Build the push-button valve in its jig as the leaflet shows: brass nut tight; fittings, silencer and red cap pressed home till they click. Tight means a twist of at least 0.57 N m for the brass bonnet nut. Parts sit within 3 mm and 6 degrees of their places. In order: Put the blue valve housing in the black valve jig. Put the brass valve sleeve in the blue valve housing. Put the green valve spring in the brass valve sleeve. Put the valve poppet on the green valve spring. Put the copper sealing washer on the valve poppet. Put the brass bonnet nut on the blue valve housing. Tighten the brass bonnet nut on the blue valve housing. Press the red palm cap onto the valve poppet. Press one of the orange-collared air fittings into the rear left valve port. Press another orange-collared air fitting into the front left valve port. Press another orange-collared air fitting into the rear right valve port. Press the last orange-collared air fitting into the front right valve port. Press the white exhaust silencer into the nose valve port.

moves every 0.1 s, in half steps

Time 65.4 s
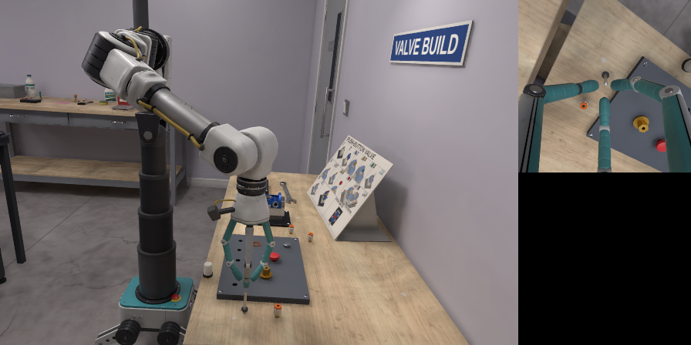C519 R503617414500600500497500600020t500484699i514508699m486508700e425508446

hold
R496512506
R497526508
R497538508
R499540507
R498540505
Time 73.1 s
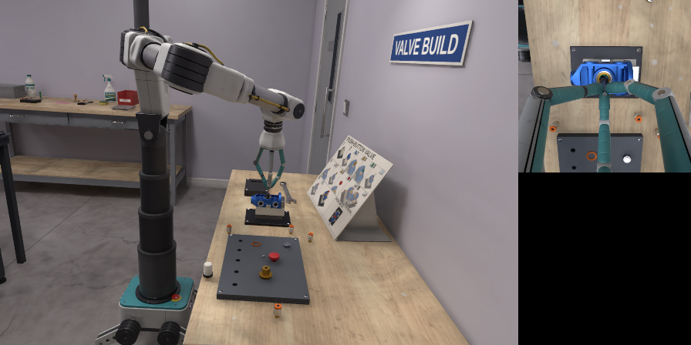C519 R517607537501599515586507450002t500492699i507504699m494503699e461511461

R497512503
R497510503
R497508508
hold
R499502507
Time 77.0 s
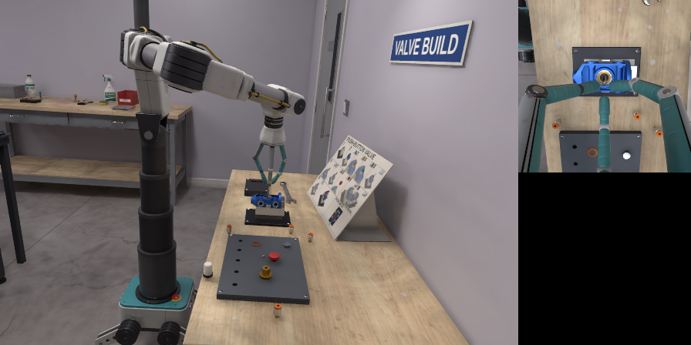C519 R517603537500599516586508450016t500486699i512507699m487507700e461510461

Rt500461507i533519507m467519507
Rt500442504i555532503m445532503
Rt500442497i556533496m443533496
Rt500458493i537522493m463522493
hold
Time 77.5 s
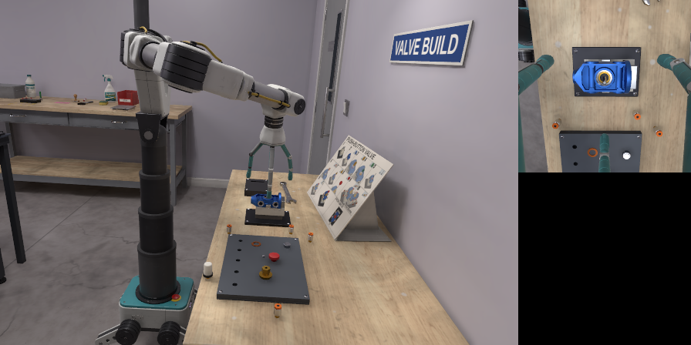C519 R517603537500599516586508450168t500411701i579546701m421546701e461510461

hold
hold
R497500497500502500500t500503500i498498500m502499499
R497502493500504500500t500509500i493496500m507496499
R494506487498504501500t500513500i490494500m510494500
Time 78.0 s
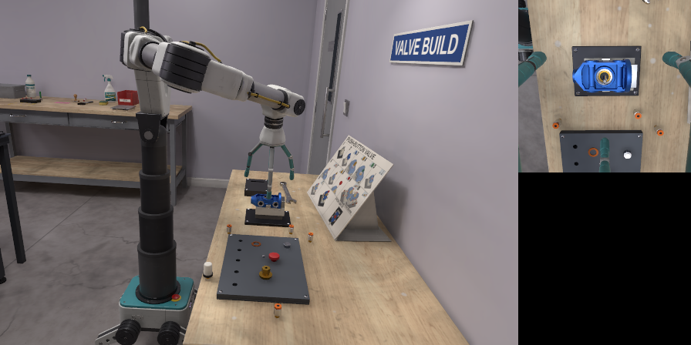C519 R517604536500599516586508449166t500411699i577545700m423545699e460510460

R494506485497504499500t500512500i491494500m510494500
R494506485497504499500t500512500i491494500m510494500
R494506485498506501500t500512500i491495500m510494500
R495508483498506501500t500512500i490495500m510494500
R493510479498506501500t500512500i490495500m510494500
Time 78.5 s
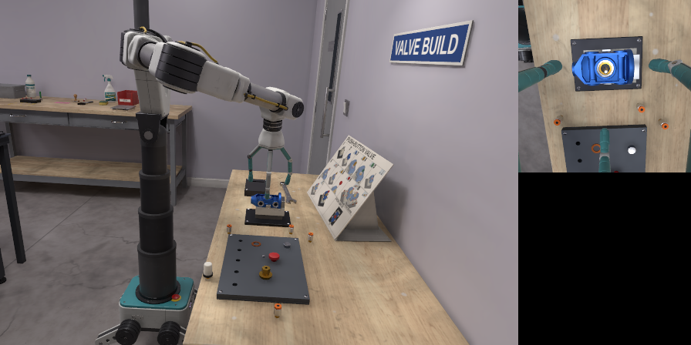C519 R516606532501599514584507446128t500431699i562536700m439535700e458510459

R493512475498508501500t500512500i490494500m510494500
R491514469496510502500t500512500i491494500m510494500
R492514466496510502500t500512500i490494500m510494500
R492516466496510502500t500512500i490494500m510494500
R492516466496510502500t500512500i490494500m510494500
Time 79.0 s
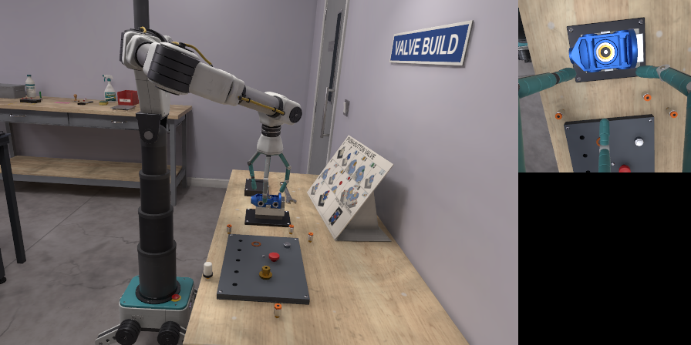C519 R515609526500599512580507440089t500452699i546526700m456526699e455511457

R491516465496510502500t500512489i490494500m510494497
R490516463496512500500t500512478i490494491m510494487
R490518463496512500500t500512471i489494481m510494478e481498491
R490518463496512500500t500511480i490494470m510494473e481498491
R491518460496512502500t500504491i491495478m509495482e481498491
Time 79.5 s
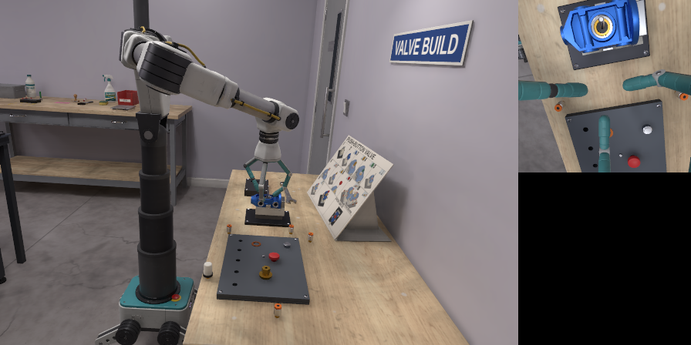C519 R513613517501600510575506434046t500472668i526515674m474515672e451511455

R491518460496514502500t500503498i498499488m502499491
R489518461496514502500t500502500i498499497m501499498
R489518461494512501500t500501499i498499499m502499499
R489518461494512501500t500502498i494497498m506497498
R491518460496512500500t500501500i499500500m501500500
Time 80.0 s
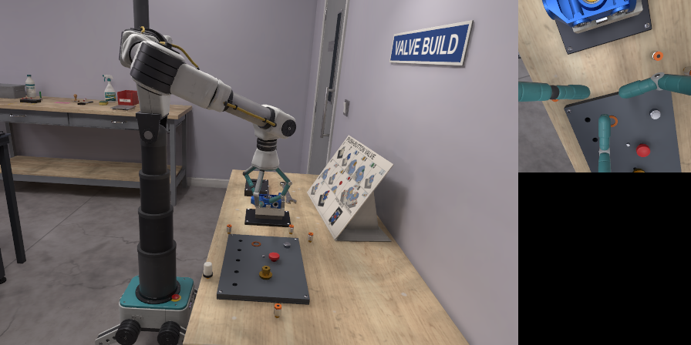C519 R512618508500600506568505427036t500475666i521512666m480512666e447511453

R491518460496512500500t500503499i498499499m502499499
R489518461496512500500t500499501i501501501m498501501
R489518461496512500500t500499501
R489518461496512502500
R491518460496512502500
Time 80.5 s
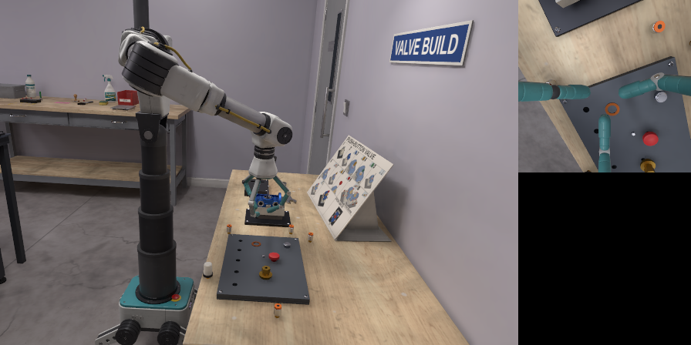C519 R510622500500600504562503421038t500475668i521513667m478513667e443511452

R492518462496512500500
R492518466496510500500
R491518469497508499500
R491518469497508499500
R491518469497508499500
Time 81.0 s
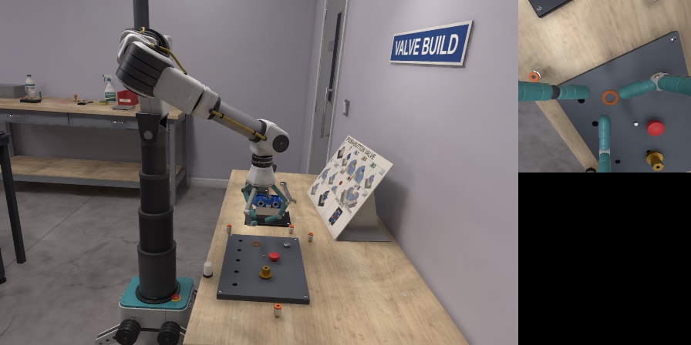C519 R509626492501600502556501417038t500475668i521513667m478513667e441512451

R492518471498508501500
R493518475498506501500
R495518478498504501500
R495516485497504499500
R496514491
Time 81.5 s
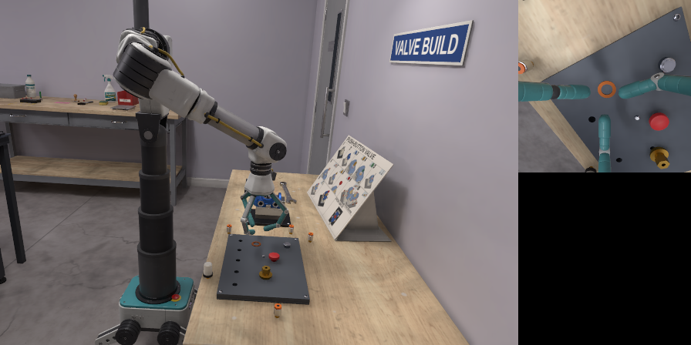C519 R508630487500600501553500415038t500475668i521513667m478513667e439513450

R496514495
R497514497
R497514499
R497512499
hold
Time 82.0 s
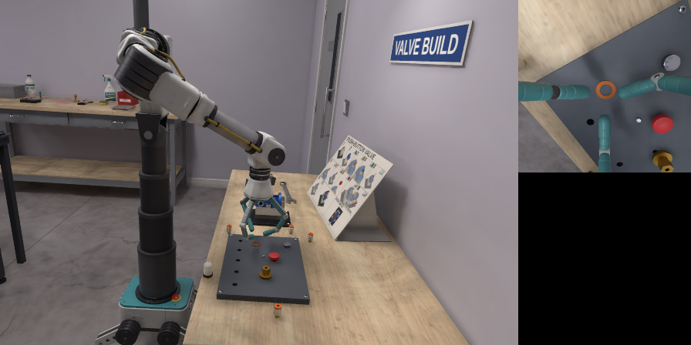C519 R508634486500600500552500415038t500475668i521513667m478513667e440514451

R498502501
hold
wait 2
R499510503500502500500
R501522502
R501530502
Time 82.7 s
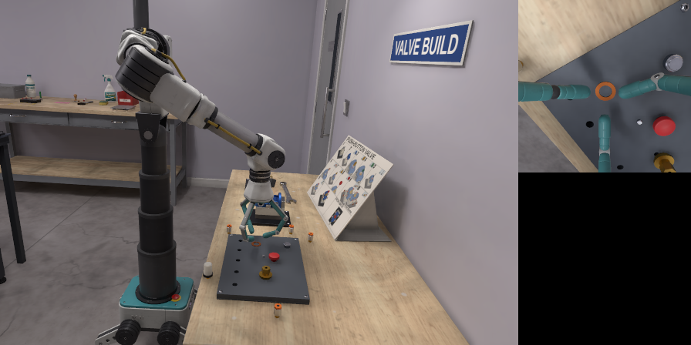C519 R508636486500600500552500414038t500475668i521513667m478513667e441515451

R501530502498500501500
R496524502e516504506
R498518501e511502504
R499510503500500500500
hold
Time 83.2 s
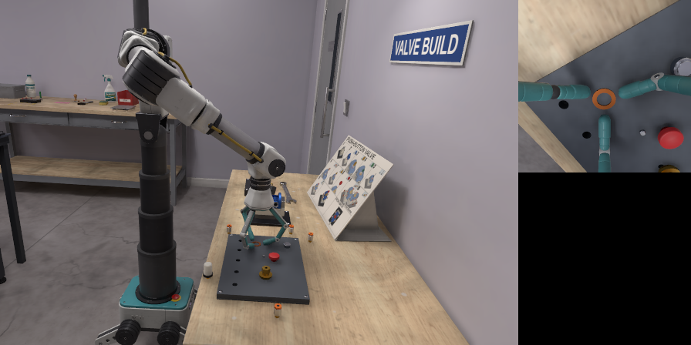C519 R508641485500600500552500414038t500475667i521513667m478513667e444516452

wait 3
Rt500499501
hold
R498500501
Rt500504500i496497500m504498500
hold
Rt500504500i496497500m504498500
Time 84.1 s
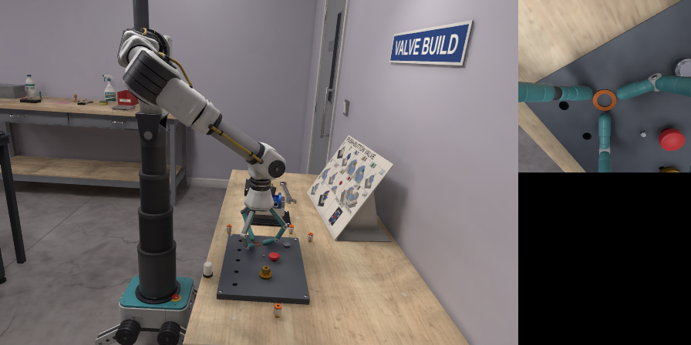C519 R508641486500600500552500414031t500479667i519511667m481511667e444516453

Rt500504501i496498500m504498500
Rt500504501i496498500m504497500
R496500502t500504501i496498500m504497500
Rt500504500i496498500m504497500
Rt500501500i498499499m502499499
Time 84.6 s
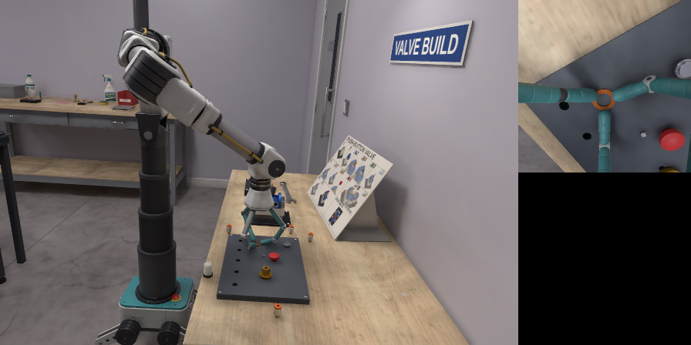C519 R508641486500600500552500414021t500484667i515509668m485509668e444516453

Rt500503498i495497497m505497497
hold
Rt500502499
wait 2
R498490501
R496482502
R499468503
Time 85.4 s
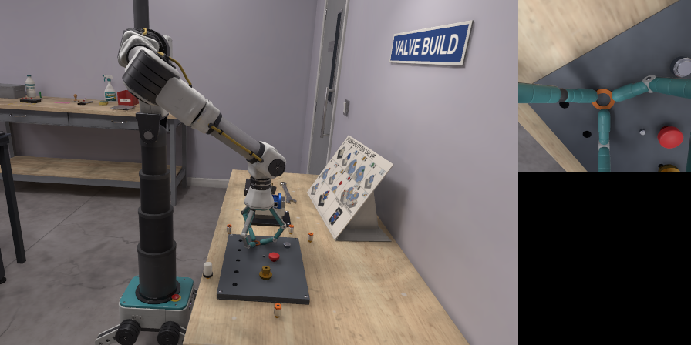C519 R508640485500600500552500414021t500484666i515508667m485508667e443516452

R499456507500504500500
R504444533500518500500
R506436563500534500500
R513430599500554500500
R518428621500570500500
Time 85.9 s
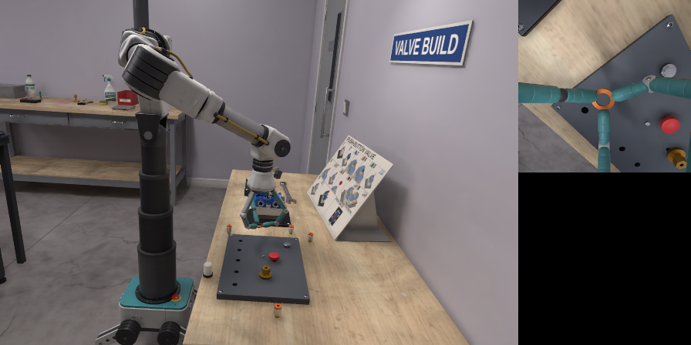C519 R510629496500600500533500405021t500484666i515508667m485508667e444513452

R520428635500580500500
R521428642500586500500e572490534
R519428642500586500500
R520428640500584500500
R517434634501576502500
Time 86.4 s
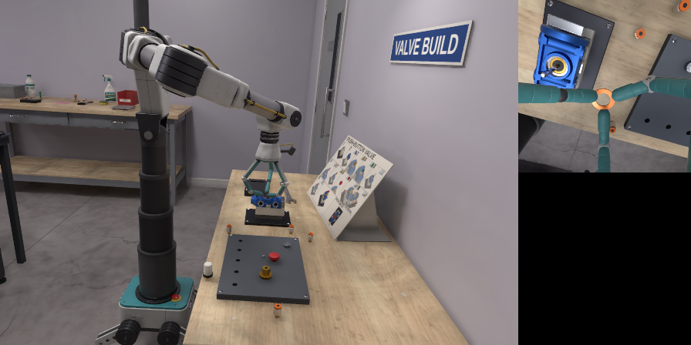C519 R515614524500600500474500403021t500484666i515508667m485508667e458512459

R516446622501564502500
R510474594500546500500
R508500562500530500500
R501512532
hold
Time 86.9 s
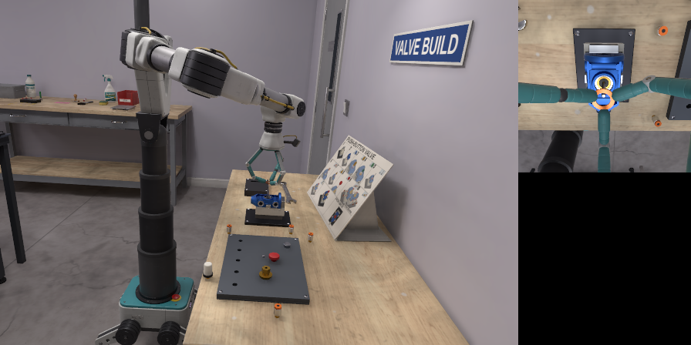C519 R517611539500600500449500414021t500484666i515508667m485508667e470513468

hold
hold
hold
R498516501
R496532500
R495550498
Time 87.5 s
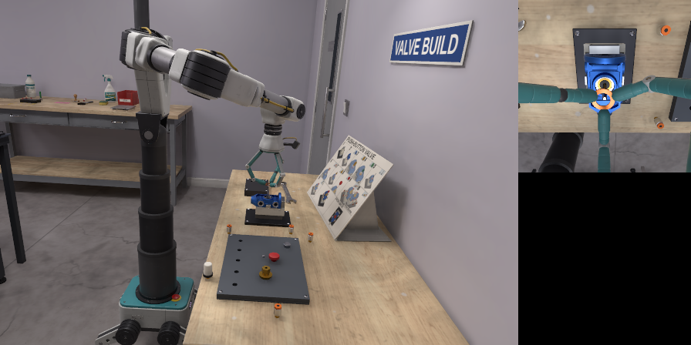C519 R517614539500600500449500414021t500484666i515508667m485508667e471514469

R496556500499500498500
R496550502
R496540502e502512504
R498522501
hold
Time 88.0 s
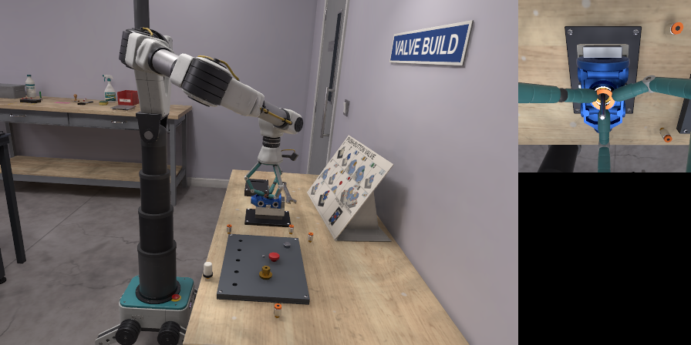C519 R517623539500600500449500414021t500484666i515508667m485508667e471518470

hold
R497500503
hold
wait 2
Ri497498499m504499499
Rt500501500i499499500m501500500
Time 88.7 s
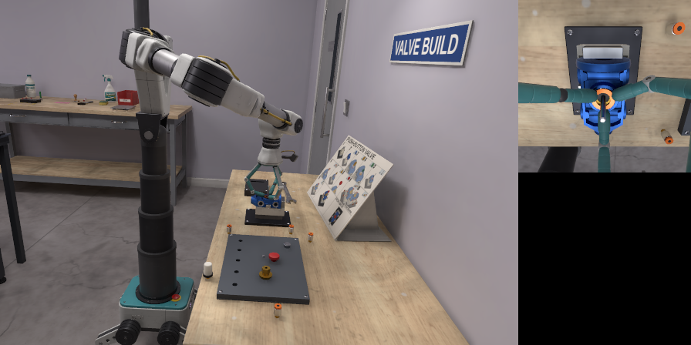C519 R517624539500600500449500414021t500484666i515508668m485508668e471518470

Rt500499500i501500500m499500500
Rt500498500i501501500m498500500
Rt500497500i502501500m498501500
Rt500495500i504503500m496503500
Rt500496501
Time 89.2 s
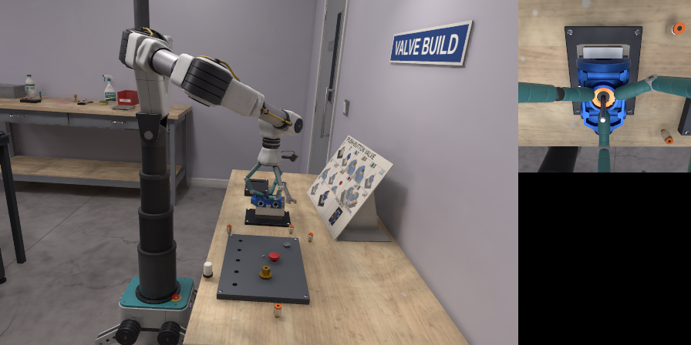C519 R517624539500600500449500414029t500479667i518510668m482510668e471518470

hold
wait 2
R498494501
R498478501
R498458501
R498436501
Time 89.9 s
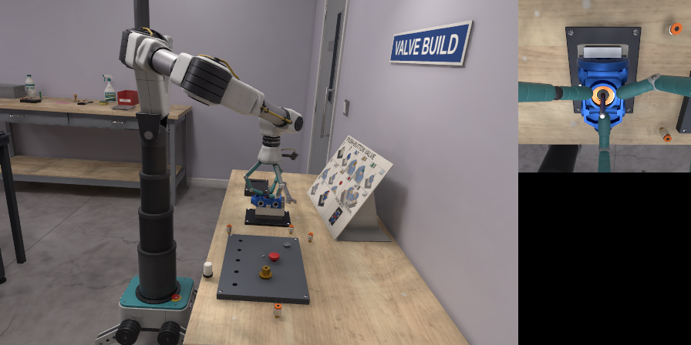C519 R517622539500600500449500414032t500478668i519511668m480511668e471517469

R498424496498502501500t500499500i501501500m499501500
R497418484500506500500
R497418469500508500500t500499500
R494418437500514500500
R495418408500522500500
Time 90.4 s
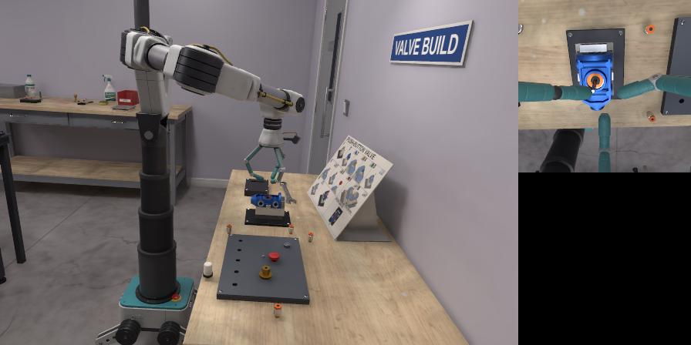C519 R517606534501600500446501416034t500477668i520512668m479512668e466510464

R496428382498528501500
R495442365499532503500
R495468354501536502500e403482449
R494490347500538500500e406486456
R494508346500540500500
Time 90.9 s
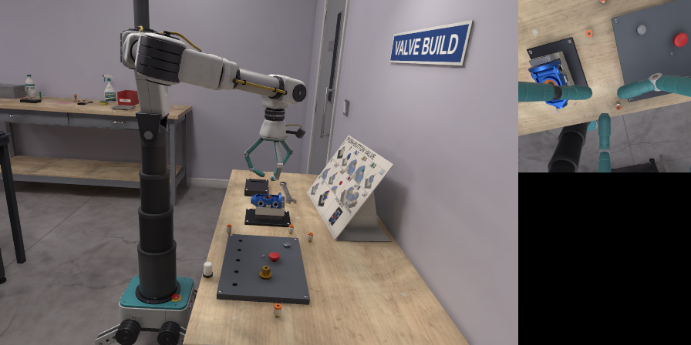C519 R516596506500600500428500431034t500477668i520512668m479512668e447506453

R494518346498538501500
R494524347498538501500
R494530347497538499500
R494542352497536499500
R493556359499534498500
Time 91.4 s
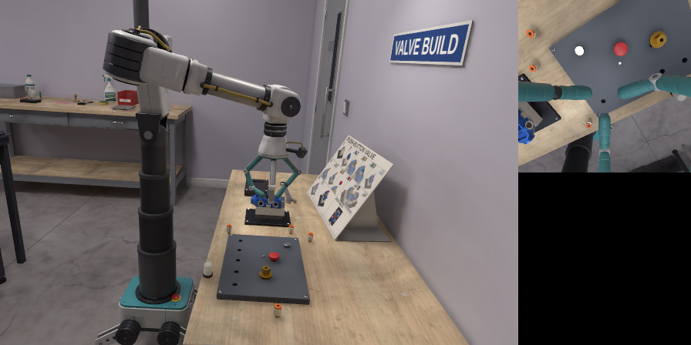C519 R515602474500600500412500453034t500477668i520512668m479512668e433506448

R495576369499528498500
R495590378499526498500
R497596392497520499500
R495592408497518499500
R494580437
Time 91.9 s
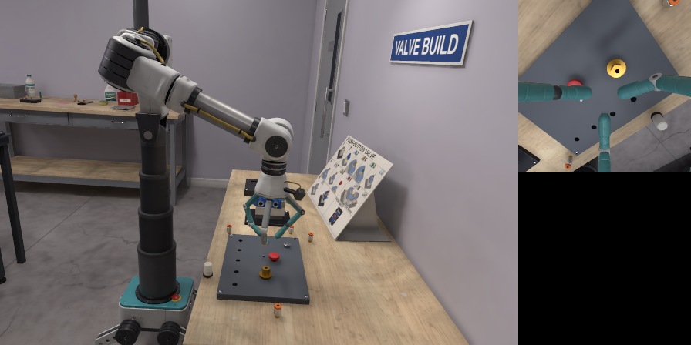C519 R515620450500600501405500469034t500477668i520512668m479512668e433510448

R495564463
R497538484
R498518496499502498500
hold
hold
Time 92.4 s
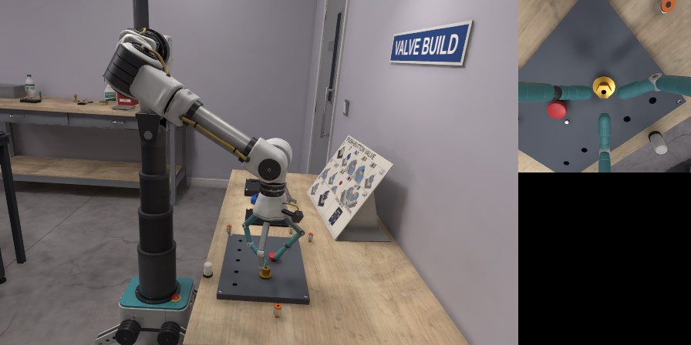C519 R515629444500600500404500472034t500477668i520512668m479512668e435513449

hold
R497508503e512500503
R496520506500502500500
R496530506
R498534505
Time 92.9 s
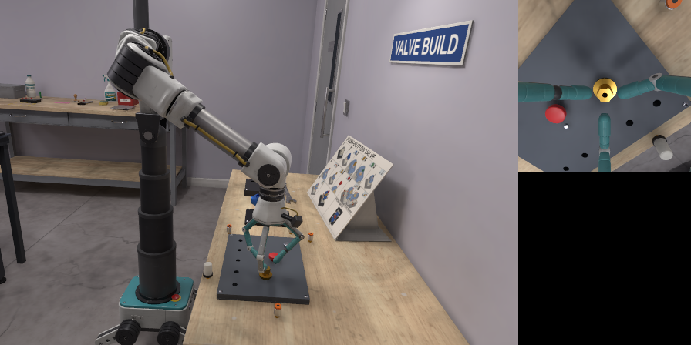C519 R515632445500600500404500473034t500477668i520512668m479512668e437513450

R496532502498502501500
R497528503
R497518503
hold
hold
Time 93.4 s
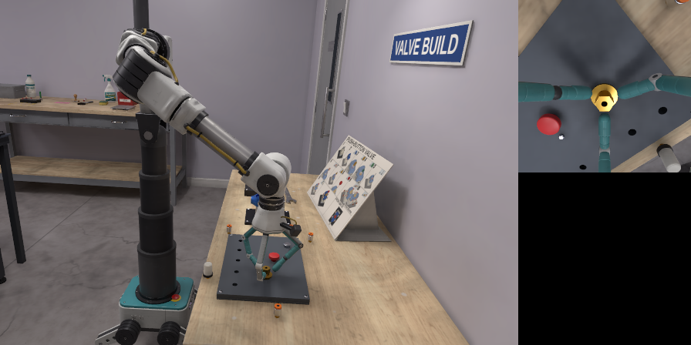C519 R514638445500600500404499473034t500477668i520512668m479512668e439515451

Rt500503500i497498500m503499500
Rt500505500i496497500m505497500
Rt500505500i496497500
Rt500505500i495497500m504497500
Rt500505500i495498500m505497500
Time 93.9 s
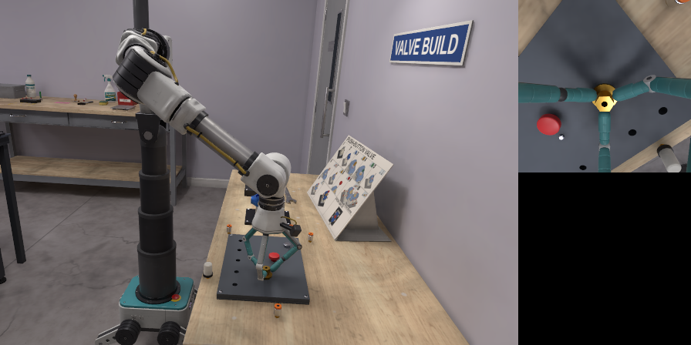C519 R514638445500600500404500473021t500484668i514508668m485508668e439515451

Rt500505500i495498500
Rt500501500i495497500m505498500
Rt500501499i498498499m502499499
Rt500504497i496497496m505497496
Rt500507496i493496495m507496495
Rt500507496i492496495
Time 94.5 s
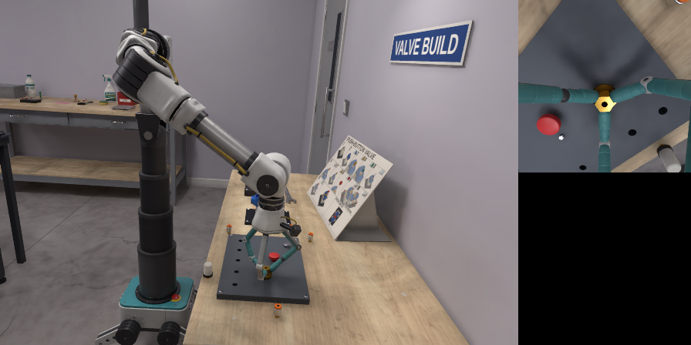C519 R514638445500600500404500473015t500486667i512507667m488507667e439515451

hold
Rm507496496
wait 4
R497494503
hold
hold
R498476505
R498460510499494498500
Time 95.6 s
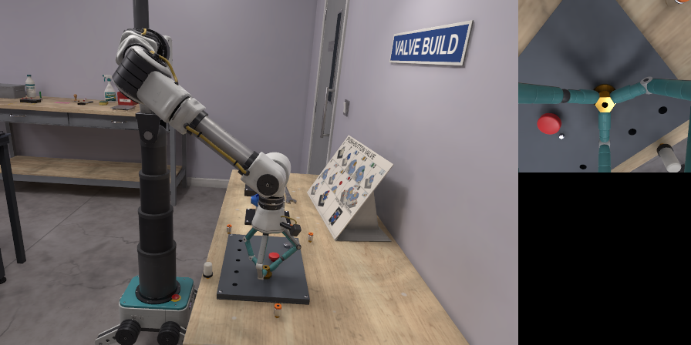C519 R514637445500600500404500473015t500487666i512507667m488507667e439515450

R499448527499480498500
R497450547500460500500
R502454574500436500500
R502458593501418502500
R503460608501406502500
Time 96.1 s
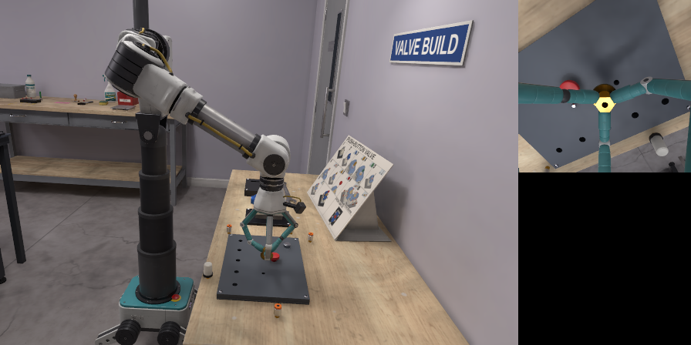C519 R515628455501600500416500445015t500487666i512507667m488507667e436512449

R501462613501402502500
R503464612500398500500
R502464610500398500500
R502464608500398500500e526494508
R502464608500398500500e531494511
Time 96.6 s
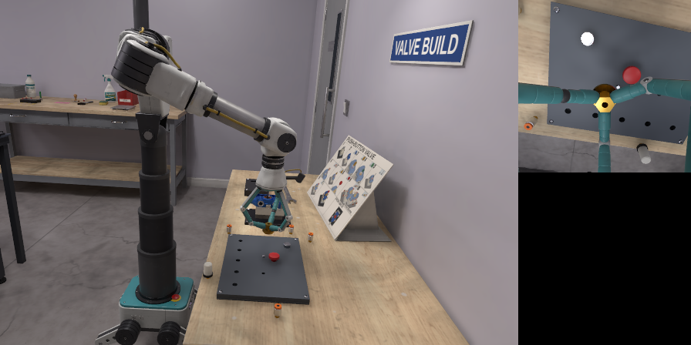C519 R516621477501600500473500404015t500487666i512507667m488507667e439511450

R502464608501398502500t500505498i493495496e536492513
R501464607501398502500
R501466607501398502500
R501464607500398500500
R502464608500398500500
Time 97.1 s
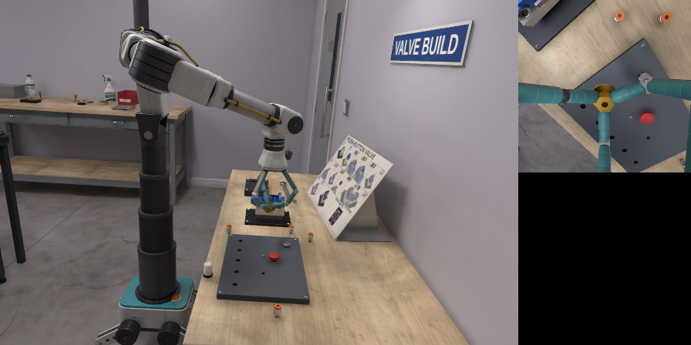C519 R517614499500600500545500411015t500486667i512507667m488507667e447510453

R502462610500398500500
R504462618500398500500e563494534
R502460624500400500500e567492538
R502464628500404500500e572492545
R501470622500410500500e572494549
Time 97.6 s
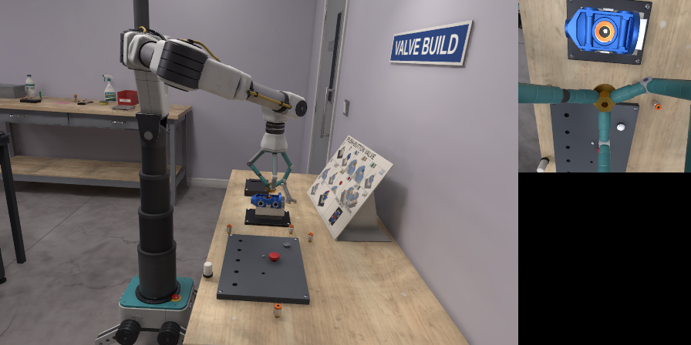C519 R518607523500600500593500462015t500486667i512507667m488507667e461508460

R501490598500430500500
R501508567500452500500
R498514536500474500500
hold
hold
